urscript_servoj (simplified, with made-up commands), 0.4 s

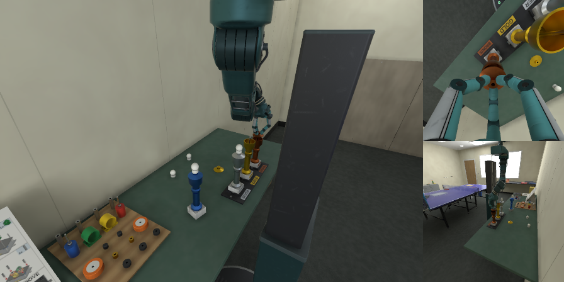R joints 72 41 62 -41 -101 -98, 167 -509 234, 0 1 -100, 96 28 0, 14, tips 0 -16 152, 12 7 152, -13 8 152. Torso joints 839. Base. Camera -135 461 697, 47 -75 -47, -85 -53 1
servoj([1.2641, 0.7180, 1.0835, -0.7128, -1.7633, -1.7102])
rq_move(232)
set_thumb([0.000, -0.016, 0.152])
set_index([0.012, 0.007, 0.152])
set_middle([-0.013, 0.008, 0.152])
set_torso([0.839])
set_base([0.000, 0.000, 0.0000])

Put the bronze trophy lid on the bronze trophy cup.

servoj([1.2623, 0.7138, 1.0171, -0.7056, -1.7104, -1.6620])
rq_move(254)
set_thumb([-0.001, 0.000, 0.144])
set_index([-0.008, 0.004, 0.141])
set_middle([0.007, 0.005, 0.142])
